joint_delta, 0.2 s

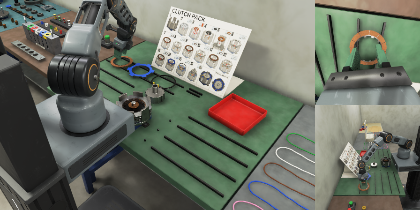R joints -29 57 74 26 44 87, 545 329 57, -3 33 -94, 97 22 5, 42. Torso joints 577. Base. Camera -305 -594 703, 61 49 -62, 62 -78 -1

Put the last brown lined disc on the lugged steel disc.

R464521439310565567500 B500500500
